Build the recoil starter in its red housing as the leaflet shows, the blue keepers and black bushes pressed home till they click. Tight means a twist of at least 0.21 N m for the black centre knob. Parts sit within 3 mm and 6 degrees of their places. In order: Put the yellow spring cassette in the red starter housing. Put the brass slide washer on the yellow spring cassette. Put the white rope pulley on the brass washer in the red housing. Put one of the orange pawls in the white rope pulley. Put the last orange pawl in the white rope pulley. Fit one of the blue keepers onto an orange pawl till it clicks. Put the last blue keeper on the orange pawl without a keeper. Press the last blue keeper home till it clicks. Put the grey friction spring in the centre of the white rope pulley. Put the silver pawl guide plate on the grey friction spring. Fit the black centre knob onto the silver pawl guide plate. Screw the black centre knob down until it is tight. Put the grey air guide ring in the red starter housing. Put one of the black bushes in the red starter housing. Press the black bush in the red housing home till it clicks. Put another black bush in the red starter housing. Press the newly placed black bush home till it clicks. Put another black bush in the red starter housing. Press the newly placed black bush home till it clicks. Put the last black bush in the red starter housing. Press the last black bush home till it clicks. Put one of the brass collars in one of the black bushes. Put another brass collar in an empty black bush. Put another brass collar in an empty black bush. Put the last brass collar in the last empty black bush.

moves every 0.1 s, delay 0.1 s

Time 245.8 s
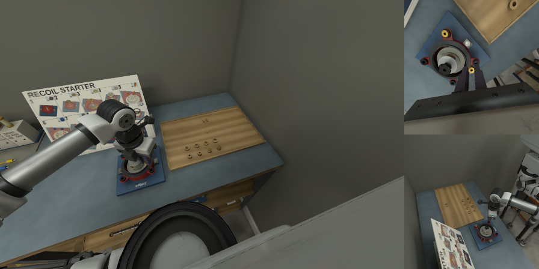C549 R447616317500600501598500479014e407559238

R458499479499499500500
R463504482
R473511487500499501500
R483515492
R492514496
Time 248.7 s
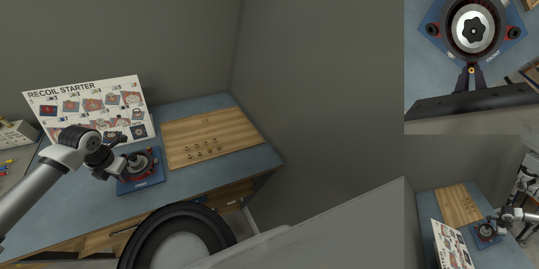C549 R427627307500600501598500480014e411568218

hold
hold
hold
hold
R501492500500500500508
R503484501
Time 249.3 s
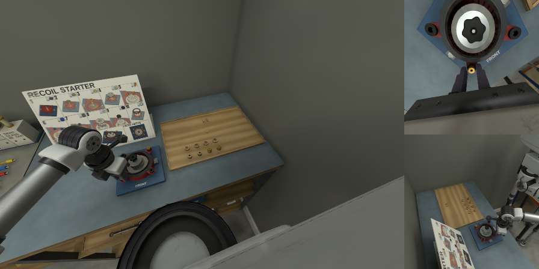C549 R427626307500600501598500480022e411568218

R514481507
R527483513
R538490518
R544498521500501500500
R547503522
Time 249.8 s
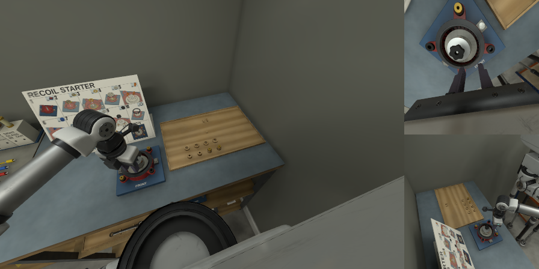C549 R441619313500600501598501480030e409563226

R548505522500501499500
R548505522
R548505522
R547505522500501500500
R547506522
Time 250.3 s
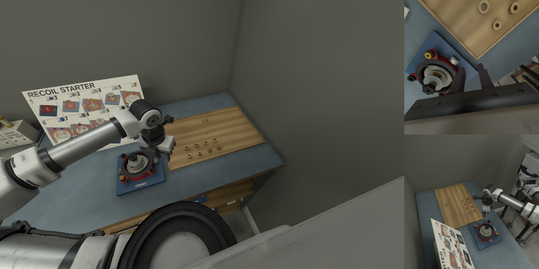C549 R467621325500600500598500478030e407559254

R547505522500501499500e512501558
R548505522e515504557
R548506522501501499500
R547506522
R543507520
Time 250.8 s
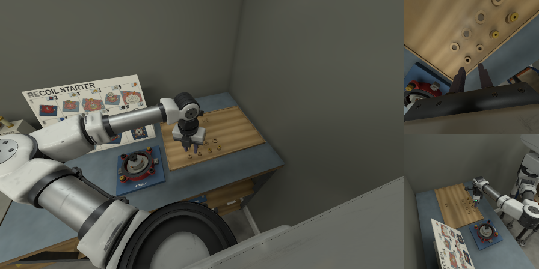C549 R493625337500600500597500477030e415559286

R538509518500501500500
R530510514
R522511510
R512510506
R505507503
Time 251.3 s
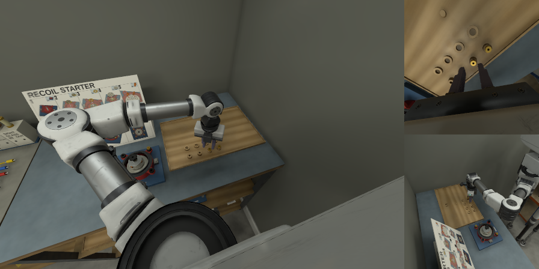C549 R509630345500600500597500476030e427560307

R502504501
hold
hold
hold
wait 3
R500504499
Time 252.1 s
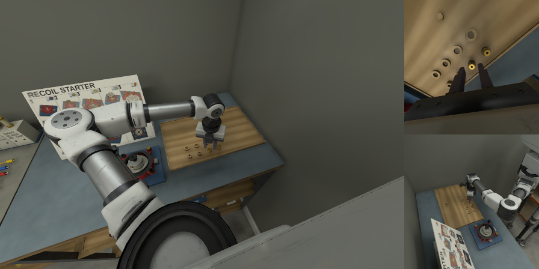C549 R510631345500600500597500476030e428561308

R499509499
R500511500
R500509500
R500506500
hold
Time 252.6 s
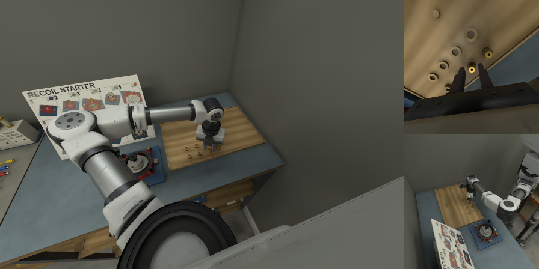C549 R510636345500600500597500476030e428563309

hold
R500499500500500500471
hold
hold
hold
hold
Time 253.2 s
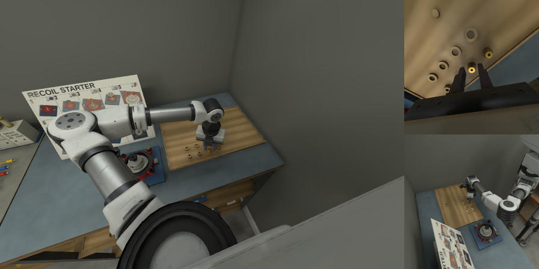C549 R510636345500600500597500476021e428563309

hold
hold
hold
R500495500
R499488500
R496480499
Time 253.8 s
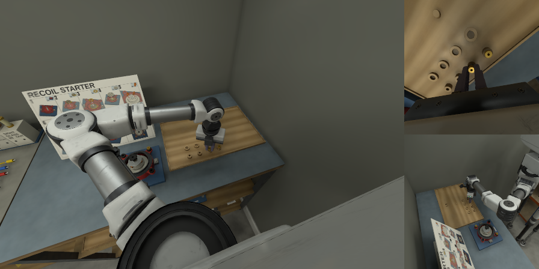C549 R510634345500600500597500476014e428563309

R490476499
R476478497500501500500
R462481495
R454486493500501500500e473499458
R450490492
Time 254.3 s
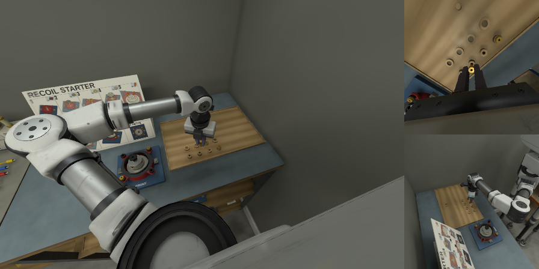C549 R497623344500600501597500475013e422557299

R449493492500501500500
R449493493500502500500
R449493493499502501500
R448494492499502501500
R448494492
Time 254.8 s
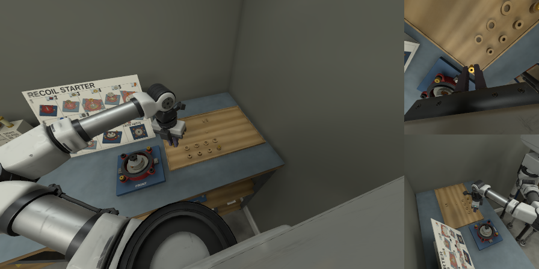C549 R470619339501600500596500472013e410558274

R449494493500501501500
R449493493500501501500
R449494493500502500500e497505469
R449495492e498507472
R449496492500501501500
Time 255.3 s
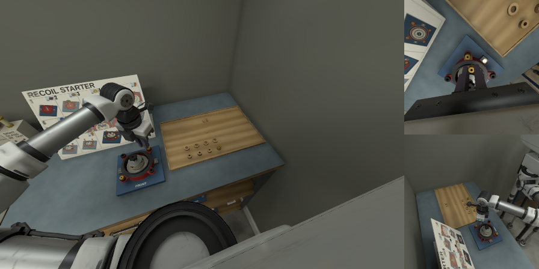C549 R441615335501600500595499469013e406560254

R453500493500501501500
R459505494
R470511496500501501500
R481515497
R491514499
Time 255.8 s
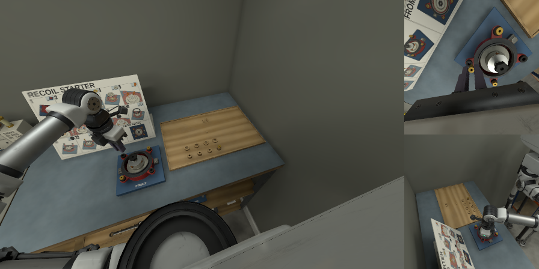C549 R420618332500600500594500467013e406563243

R498509500
R500505500
hold
hold
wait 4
R501501500
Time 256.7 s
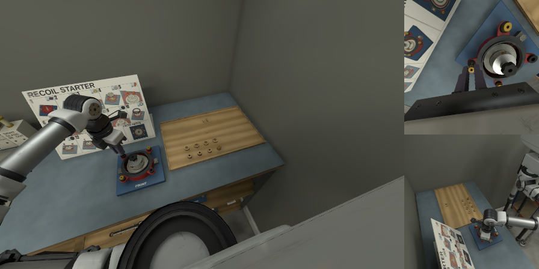C549 R419622332500600500594500467013e406565243

R501503500
R500504500
R500504500
R500505500
R500505500
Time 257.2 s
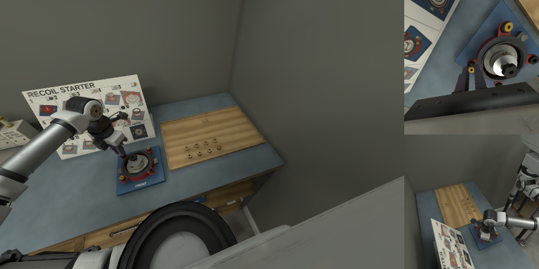C549 R419623332500600500594500467013e406566243

R500503500
hold
hold
R500504500
R500508500
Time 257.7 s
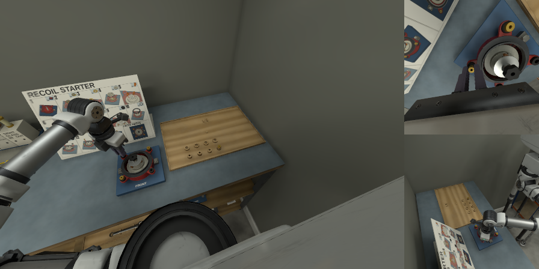C549 R419624332500600500594500467013e406567243

R500506500
R500502500500500500510
R500501500500500500508
hold
hold
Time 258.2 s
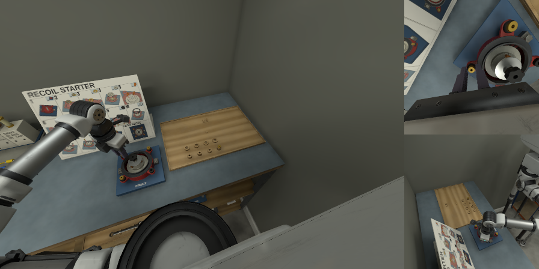C549 R419627332500600500594500467023e406568243

hold
hold
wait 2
R500491500
R502482501500500500508
R512474502
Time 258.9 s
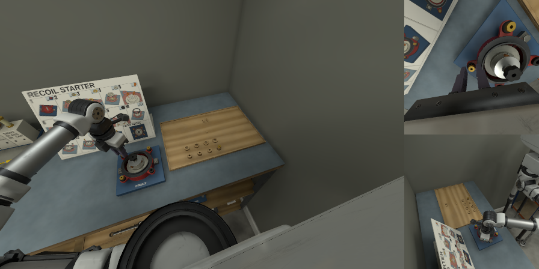C549 R419624332500600500594500467021e406567243

R524472504
R538479507
R548491508500501499500
R553501509
R553505509e501500530
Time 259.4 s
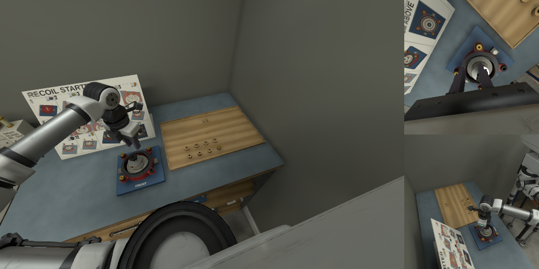C549 R437614335500600501594500466029e406560249

R553507509e502501533
R554507509500501500500e504500537
R554507509
R553507509500501499500
R553507509
